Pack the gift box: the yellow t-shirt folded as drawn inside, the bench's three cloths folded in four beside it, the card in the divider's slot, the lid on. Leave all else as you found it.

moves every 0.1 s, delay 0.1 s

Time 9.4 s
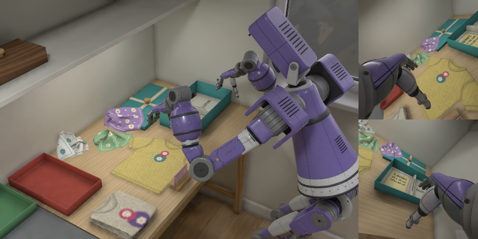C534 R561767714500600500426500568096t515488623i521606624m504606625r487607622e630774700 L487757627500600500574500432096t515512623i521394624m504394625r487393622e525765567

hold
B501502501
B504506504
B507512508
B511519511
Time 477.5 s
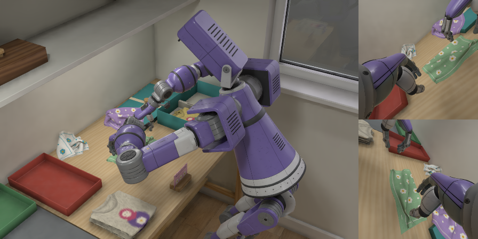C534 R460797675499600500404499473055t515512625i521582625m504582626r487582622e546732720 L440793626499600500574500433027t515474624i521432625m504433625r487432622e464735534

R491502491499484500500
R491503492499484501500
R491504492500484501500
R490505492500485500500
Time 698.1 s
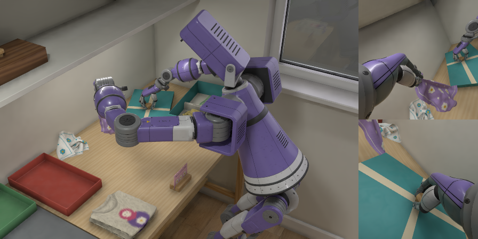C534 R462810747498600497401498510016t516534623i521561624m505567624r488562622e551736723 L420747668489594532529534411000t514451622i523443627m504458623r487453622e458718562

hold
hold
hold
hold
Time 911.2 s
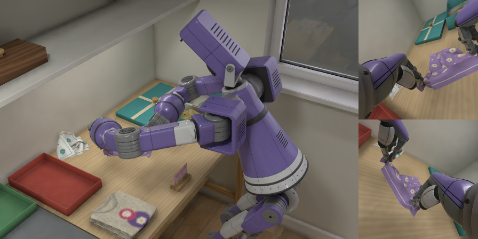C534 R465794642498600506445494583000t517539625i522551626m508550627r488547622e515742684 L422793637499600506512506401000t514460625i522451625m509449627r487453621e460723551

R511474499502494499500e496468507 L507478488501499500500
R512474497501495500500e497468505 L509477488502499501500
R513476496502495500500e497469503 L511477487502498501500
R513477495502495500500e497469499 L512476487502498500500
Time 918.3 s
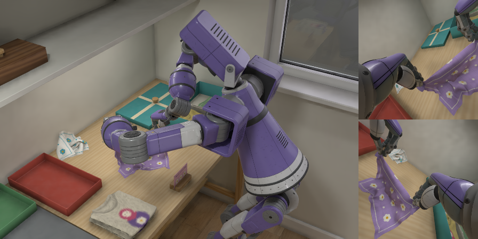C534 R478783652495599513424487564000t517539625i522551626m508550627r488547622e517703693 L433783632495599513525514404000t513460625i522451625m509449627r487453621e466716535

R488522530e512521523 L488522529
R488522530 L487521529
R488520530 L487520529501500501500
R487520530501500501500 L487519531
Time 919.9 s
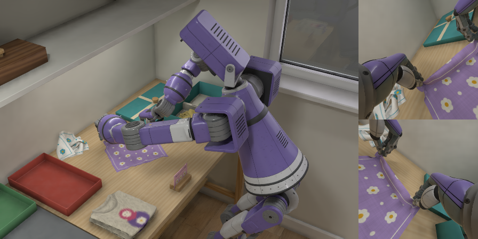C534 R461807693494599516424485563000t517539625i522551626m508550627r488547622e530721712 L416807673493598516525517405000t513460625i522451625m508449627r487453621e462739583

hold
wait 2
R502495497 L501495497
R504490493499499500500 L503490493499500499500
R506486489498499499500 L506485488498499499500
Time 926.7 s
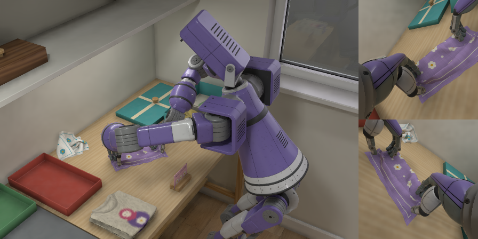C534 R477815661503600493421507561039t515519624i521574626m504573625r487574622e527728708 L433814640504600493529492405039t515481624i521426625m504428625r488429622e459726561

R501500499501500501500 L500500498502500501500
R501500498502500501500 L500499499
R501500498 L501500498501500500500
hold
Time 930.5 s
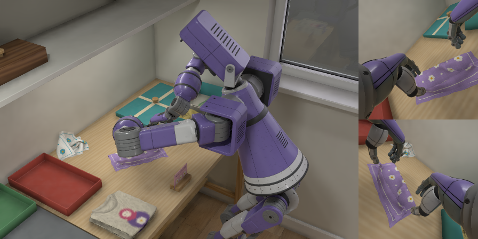C534 R477799665496600502416496553040t515519624i521574626m504575625r488575622e531720713 L443798642498600503552504415041t515481624i521425625m504425625r487425622e460721550

R500512494500516499500 L494512500500508500500
R499511495500516499500 L495511500500508500500
R500513496500517500500 L496513500500509500500e498495509
R500513497500516500500 L496512500500508500500e497494512
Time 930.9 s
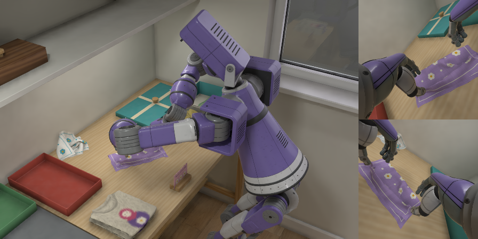C534 R477803663497600503430496572040t515519624i521574626m504575625r488575622e525726706 L440803642499600503542504409041t515481624i521425625m504425625r487425622e460721552

R500513498500516500500 L497513500500508500500e498497510
R500513498500515500500 L498513500499508500500e499502507
R500513499500509500500 L499513500e500509503
R500515500 L500515500
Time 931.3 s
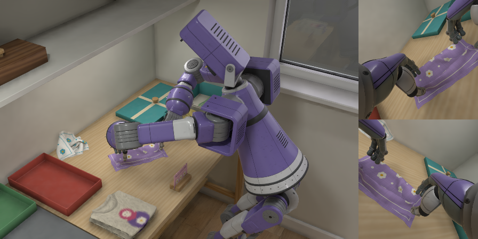C534 R477809662498600503449496586040t515519624i521574626m504575625r488575622e522732701 L439808642499600503530503405041t515481624i521425625m504425625r487425622e459720556

R500514500 L500514500
R500514500500500500500 L500513500501500500500
R500511500 L500512500
R500508500 L500508500
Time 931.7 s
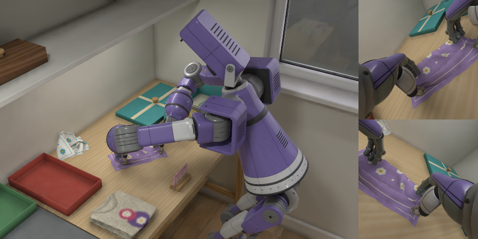C534 R477815662498600503451497587040t515519624i521574626m504575625r488575622e521737699 L439814642499600503529503404041t515481624i521425625m504425625r487425622e459725557

R500504500 L500504500
hold
hold
R500503502t500497500i500503499m500502500r500503500
R499503503t501490500i500509499m500508500r500509500
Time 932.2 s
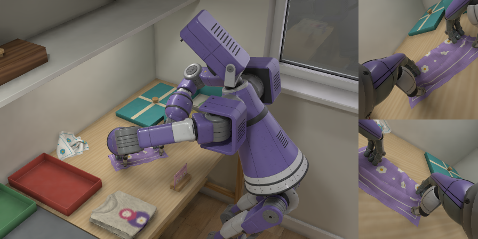C534 R477816662498600503452497587040t515519624i521574626m504575625r488575622e522738699 L439816642499600504529504404041t515481624i521425625m504425625r487425622e459726558

R499502503t501483500i500514500m500513501r500514500
R499502503t501480499i500513500m500513500r500513500
R499503503t501482499
R499503503t500487499i500503500 Lt501500500
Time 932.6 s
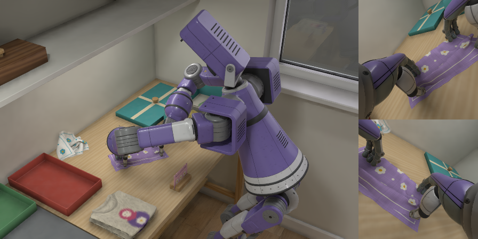C534 R477816663498600503452497587066t515506624i521587625m504587625r488588622e522738699 L439816642499600503529503404041t515481624i521425625m504425625r487425622e459726558

R499502502 Lt501500501
R499502502t500497500
R499501503t500506501i500497500m500499500r500496500
R499501503t500513501i500494500m500497500r500493500e499497500
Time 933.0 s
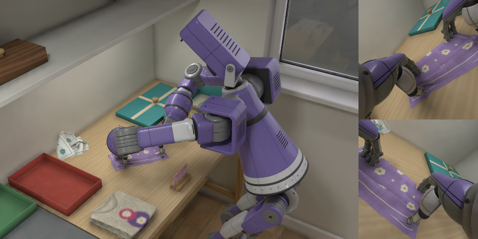C534 R476817664498600503452497587081t515494623i521590625m504591625r488591622e522738700 L439816642499600503529504404041t515481625i521425625m504425625r487425622e459726558

R499501503t500520501i500492500m500496500r500494500e499497500 Lt501500500
R498502503t500519501i500493500m500496500r500496500e499498500
R499502503t501512500i500495500m500496500r500496500
Rt501507500i500497500m500495500r500494500
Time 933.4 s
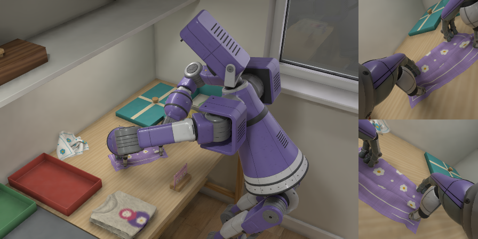C534 R476816664499600502451497587065t515505624i521583625m504587625r488585622e522736700 L439816642499600503529504404040t515480625i521425625m504425625r487425622e459726558

Rt501504500i500497500r500494500
Rm500496500r500494500
Rt500502500
Rm500498500r500497500
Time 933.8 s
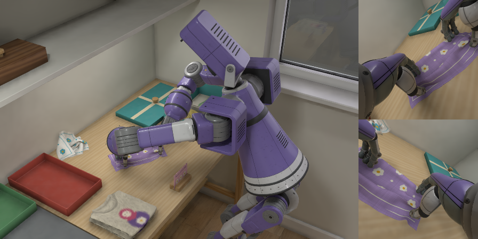C534 R475816665499600502452497587054t515511624i521578625m504582625r488577622e522736700 L439816642499600503529503404040t515481625i521425625m504425625r487425622e459726558

Ri500499500r500498500 Lt501500499
Rm500499500
Rt500502500r500499500
Rm500499500r500499500
Li500499500r500502500
Lt500495500i500502500m500501500r500505500
R500502501 Lt500493500i500503500m500502500
Li500504500
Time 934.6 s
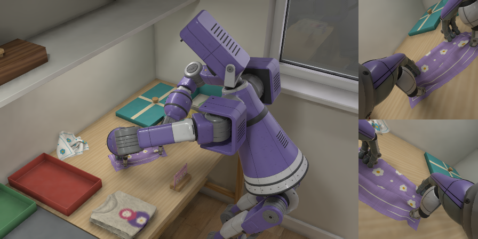C534 R475816665499600502452497587053t515510624i521577625m504579625r488573622e522736700 L439816642499600503529504404040t515480624i521425625m504426625r487427622e459726558

R500501501 Lm500503500r500503500
Lr500503500
Li500501500m500502500r500503500
Lt500501500r500503500
Lm500501500
R500500500t500504500i500499500m500499500 L500499500
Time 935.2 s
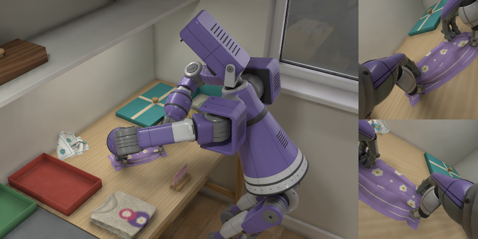C534 R475816665498600503452497587053t515511624i521577625m504579625r488573622e522736700 L439816642499600504529504404030t515474624i521430625m504429625r487434622e459726558

R500491500t501512499i500494499m500497499 L500490500
R499481500t501521497i500489498m500494499r500499500 L500481501t500501500i500499500
R499476500500496500500t501524496i500486498m500492499r500497500 L500476501500498500500t500505500i500497500m500497500r500492500
R501478501500492500500t499495501i500505501m500500501r500504500 L501478500500495500500t500506500i500496500m500496500r500491500
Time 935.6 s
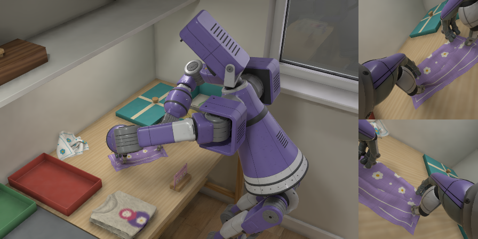C534 R475812665498600503452497587037t516522623i521571624m504576624r488573622e522734701 L439812642499600504529504404031t515475624i521430625m504430625r487435622e459724557

R500482501500490500500m500503501 L502483500500493500500r500492500
R500490501500493500500 L502491500m500498500
hold
L500500500
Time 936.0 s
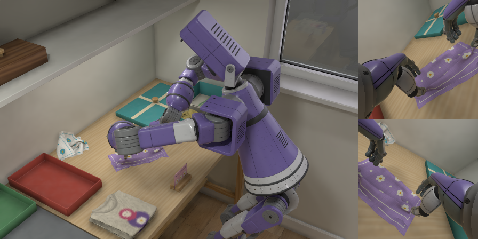C534 R475805665498600503442497581043t515518624i521576625m504576625r488577622e524729705 L439805642499600504536504407040t515481624i521426625m504426625r487425622e460722553

hold
Rt500501500i500499500m500499500r500499500 Li500499500m500499500r500499500
R500498501500497500500 L503498500500498500500
R500496503500493500500 L507496500500495500500
R499493505500489500500 L511493500500493500500
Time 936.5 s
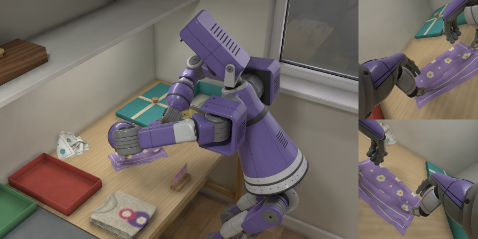C534 R475805666498600503439497579042t515518624i521575625m504575625r488576622e524729705 L440805642499600504538504407041t515481624i521425625m504425625r487424622e460722553

R499492506500486501500 L513490501500491500500
R499491506500485501500 L514489502500490500500
R499491506500484500500e512485513 L516489502501489500500
R499492506500483500500e513485513 L516490502501489501500
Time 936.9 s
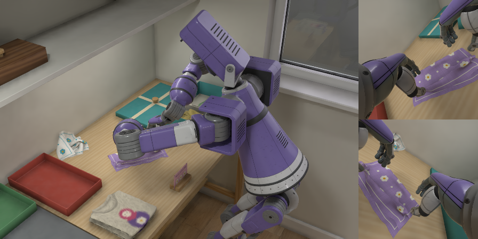C534 R475802668497600502427496568042t515518624i521575625m504575625r488576622e529725710 L445801642498600503548504412041t515481624i521425625m504425625r487424622e460725550

R498492507500483501500e515487513 L516491502500489501500
R499493507500484501500 L516493502500489500500
R498494506500483501500 L516493503500489500500
R498496505500483500500 L517496503500489500500
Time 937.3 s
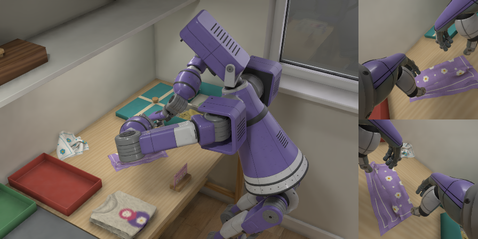C534 R474798671495600502411495546042t515518624i521575625m504575625r488576622e535719716 L452797643497600504563505423041t515481624i521425625m504425625r487424622e461727550

R498497506500483500500 L517497503500489500500
R498497506499484500500 L516499502501489500500
R498498506499483500500e513489508 L517500503501489499500
R497498505498483500500 L517501503501489499500e498506515
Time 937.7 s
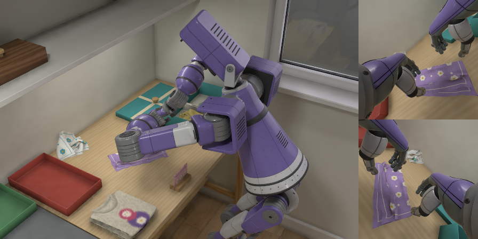C534 R473797673495600501403495526042t515518624i521575625m504575625r488576622e541716720 L458796644496600504574506432041t515481624i521425625m504425625r487424622e460729554

R497498505498483500500 L517501503501490499500e498505516
R497498505498484500500 L517500504502490499500
R498499506498484500500e509495504 L517500504502489499500
R497499505497483500500e510497505 L517500504501489499500
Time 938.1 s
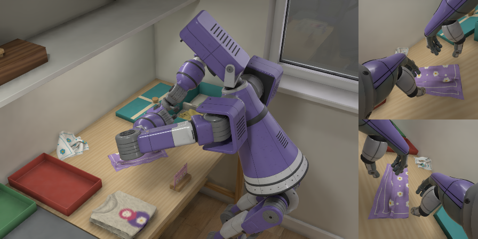C534 R472796675496600497400496498042t515518624i521575625m504575625r488576622e545712722 L466796646497600507584506447041t515481624i521425625m504425625r487424622e459732560

R498500505497483500500e508497504 L517501504501490499500
R497500504498485500500e503494501 L516501504501491499500
R497498503499486500500e498491498 L515500504501491499500
R498499502499489500500 L512500503501493499500
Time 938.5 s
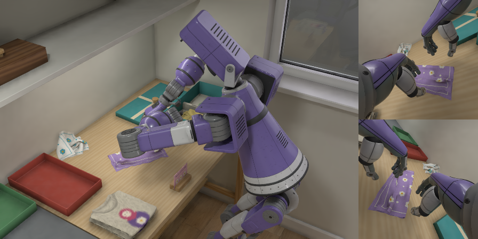C534 R471796676497600493403495478042t515518624i521575625m504575625r488576622e548710724 L472796647497600508591506458041t515481624i521425625m504425625r487424622e460736568

R499501502499492500500 L509501502500495500500
Re497492497 L504499501500497500500
R499500501
R500500500500500500500
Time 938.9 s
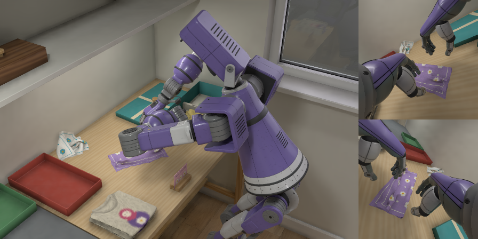C534 R471796677497600491406495466042t515518624i521575625m504575625r488576622e546706722 L476796648497600509594505466041t515481624i521425625m504425625r487424622e460739573

hold
R500500500
hold
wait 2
R500506498499498499500e498506500 L502506504501498500500
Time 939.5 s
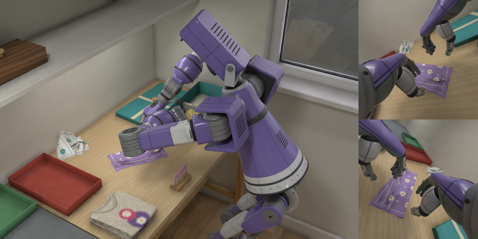C534 R471796677497600492406495466042t515518624i521575625m504575625r488576622e546706722 L476796648498600508594505466041t515481624i521425625m504425625r487424622e460738572

R501513496498495498500e494507498 L504513507502496499500
R501520495497493498500e485504492 L506520510503495498500
R499522496497493498500e486510493 L507522511504494498500
R498523495497492498500 L507523510504493498500
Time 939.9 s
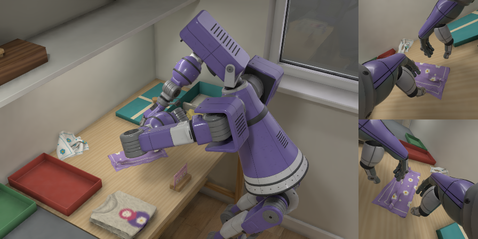C534 R471801676500599489408496461042t515518624i521575625m504575625r488576622e543708721 L478801651498599511595505470041t515481624i521425625m504425625r487424622e462743575

R500522496497491498500 L505522508504492498500
R502520498497493498500 L503521506503494499500
R501518498 L502518504
R500516498 L501516502
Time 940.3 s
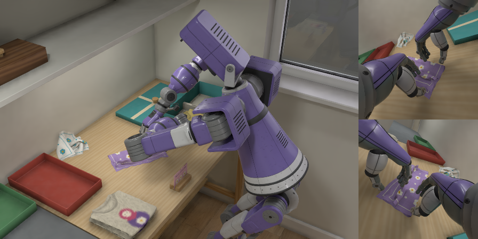C534 R471810674505599485413497451042t515518624i521575625m504575625r488576622e544722722 L480810655500599516598504480041t515481624i521425625m504425625r487424622e465750579

R500515498 L500515502e502504503
R500512499 L500512502
R500508500 L500507501
R500503500 L500503500
